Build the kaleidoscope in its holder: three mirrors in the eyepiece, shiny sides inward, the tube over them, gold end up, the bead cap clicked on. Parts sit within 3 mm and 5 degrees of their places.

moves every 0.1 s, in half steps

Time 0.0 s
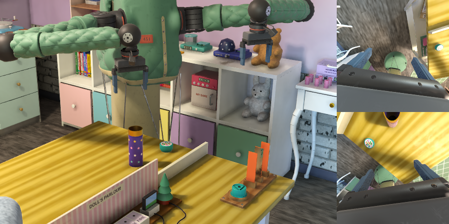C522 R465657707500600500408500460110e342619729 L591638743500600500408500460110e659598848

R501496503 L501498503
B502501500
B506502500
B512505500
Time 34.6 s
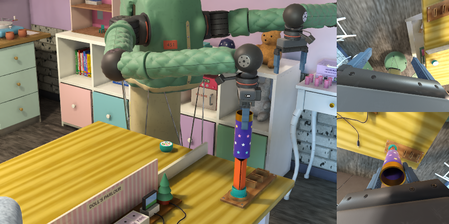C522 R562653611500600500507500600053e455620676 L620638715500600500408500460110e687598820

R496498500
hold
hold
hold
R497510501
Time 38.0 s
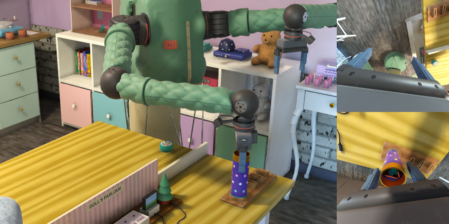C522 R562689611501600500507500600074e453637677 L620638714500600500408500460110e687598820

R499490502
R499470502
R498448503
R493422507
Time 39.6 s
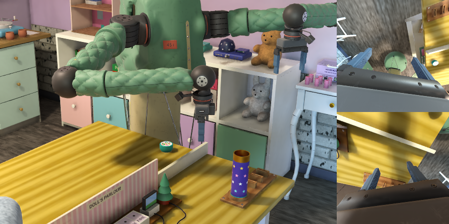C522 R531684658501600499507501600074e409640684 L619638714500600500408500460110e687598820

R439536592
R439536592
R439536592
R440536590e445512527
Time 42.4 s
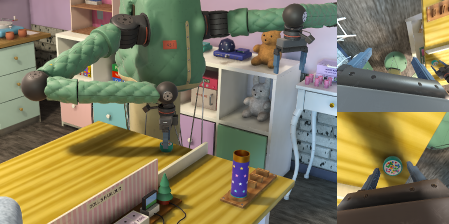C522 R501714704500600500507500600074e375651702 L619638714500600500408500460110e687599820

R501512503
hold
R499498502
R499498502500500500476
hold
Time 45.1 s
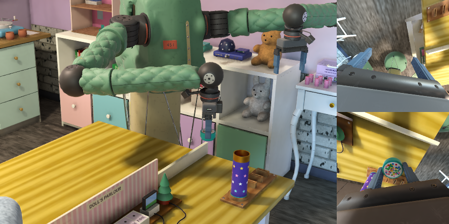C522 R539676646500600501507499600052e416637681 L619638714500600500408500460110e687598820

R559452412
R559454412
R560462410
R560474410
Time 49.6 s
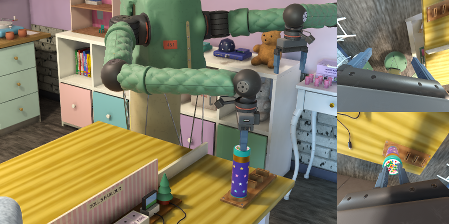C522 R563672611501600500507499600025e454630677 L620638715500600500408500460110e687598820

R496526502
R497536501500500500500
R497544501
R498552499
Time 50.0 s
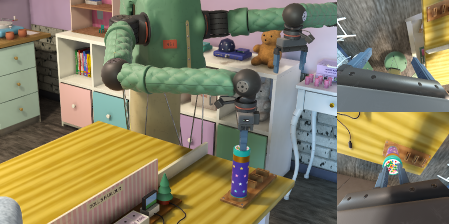C522 R563672611501600500507500600025e455630677 L619638715500600500408500460110e687598819

R498554499
hold
hold
R496530500
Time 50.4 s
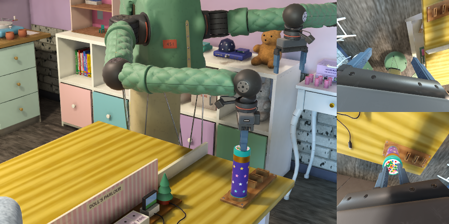C522 R563672611500600500507500600025e456630677 L619638715500600500408500460110e687599819

R494502501
R497468501
R501432503499500497540
R513400506497500498540
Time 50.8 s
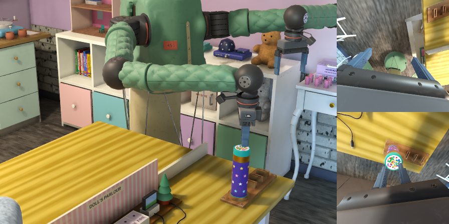C522 R564665610500600501508499600041e456627677 L620639714500600501408500460110e687599819

R522394507498500499540
R527416506500500500528
R522446500500500500500
R511478498
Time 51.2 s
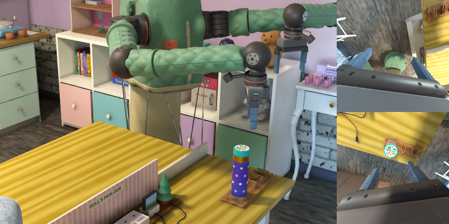C522 R569650610500600500508500600079e462618677 L620638715500600500408500460110e687598820

R501490498
hold
hold
hold
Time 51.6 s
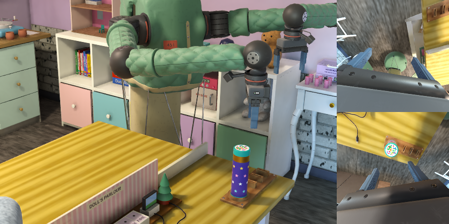C522 R569650610500600500508500600079e462618677 L619638714500600500408500460110e687598820

hold
hold
hold
hold
hold
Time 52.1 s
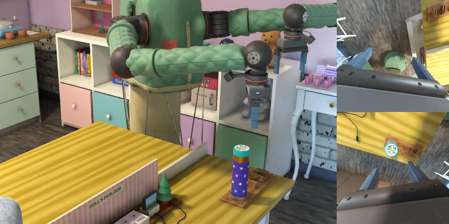C522 R569650610500600500507500600079e463618677 L620638714500600500408500460110e687598820

hold
R496498502
R493498503
hold
hold
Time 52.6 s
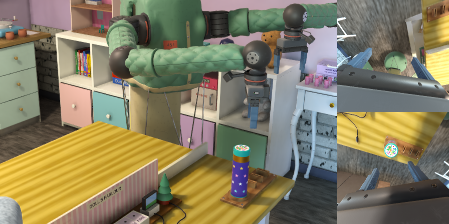C522 R568650610500600500507500600079e462618677 L620638714500600500408500460110e687598820

hold
hold
hold
hold
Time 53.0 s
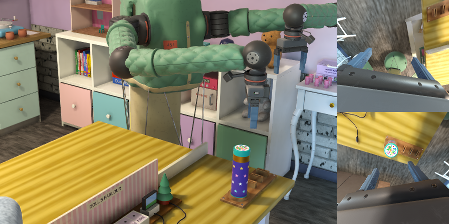C522 R569650610500600500507500600079e462618677 L620638714500600500408500460110e687598820

hold
hold
hold
hold
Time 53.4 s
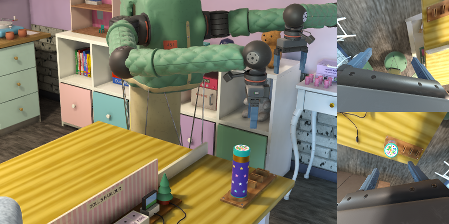C522 R569650610500600500507500600079e462618677 L620638714500600500408500460110e687598820

done
